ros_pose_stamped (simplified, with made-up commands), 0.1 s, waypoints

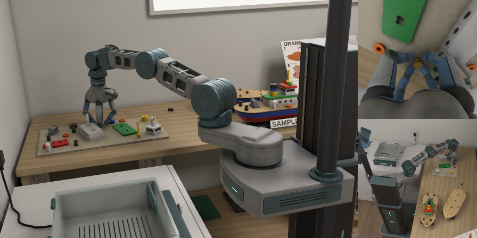R 500 -579 29, 5 -7 -100, 99 -13 6, 30, tips 0 -25 158, 25 0 158, 0 24 157, -24 0 158. Base. Camera 548 1013 557, -22 -92 -32, -97 25 -4
pose: {position: {x: 0.4997, y: -0.5793, z: 0.0290}, orientation: {x: 0.752, y: 0.657, z: -0.004, w: 0.045}}
gripper: {position: 0.0301}
thumb: {thumb_x: 0.0000, thumb_y: -0.0247, thumb_z: 0.1576}
index: {index_x: 0.0246, index_y: 0.0000, index_z: 0.1576}
middle: {middle_x: 0.0000, middle_y: 0.0244, middle_z: 0.1574}
ring: {ring_x: -0.0244, ring_y: 0.0000, ring_z: 0.1577}
base: {forward: 0.0000, left: 0.0000, turn_left: 0.000}

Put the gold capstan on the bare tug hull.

pose: {position: {x: 0.5006, y: -0.5796, z: 0.0282}, orientation: {x: 0.752, y: 0.658, z: -0.004, w: 0.046}}
gripper: {position: 0.0307}
thumb: {thumb_x: 0.0000, thumb_y: -0.0238, thumb_z: 0.1574}
index: {index_x: 0.0250, index_y: 0.0000, index_z: 0.1578}
middle: {middle_x: 0.0000, middle_y: 0.0246, middle_z: 0.1580}
ring: {ring_x: -0.0248, ring_y: 0.0000, ring_z: 0.1576}
base: {forward: 0.0001, left: 0.0000, turn_left: 0.000}
